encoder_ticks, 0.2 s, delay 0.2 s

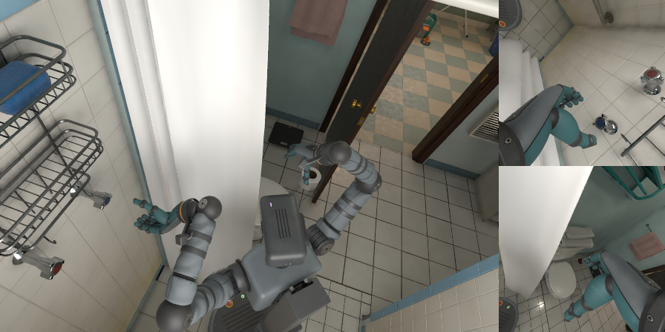R joints 164 44 -88 93 -60 116 -124, 262 -165 1316, 0 0 -100, 100 0 0, 96, tips 15 -12 123, 21 106 124, 4 106 125, -13 107 122, -28 104 102. L joints 21 141 33 116 107 -103 -113, 295 350 1321, 71 71 0, 15 -15 98, 76, tips 15 -2 125, 21 -92 125, 4 -92 126, -12 -93 121, -28 -94 107. Torso joints 692. Camera -162 347 2107, 49 -36 -79, -45 -88 13
3915,2548,1052,3101,1369,3364,642,96,15,-12,123,21,106,124,4,106,125,-13,107,122,-28,104,102,2286,3653,2425,3363,3262,871,763,76,15,-2,125,21,-92,125,4,-92,126,-12,-93,121,-28,-94,107,692

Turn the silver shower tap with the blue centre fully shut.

done
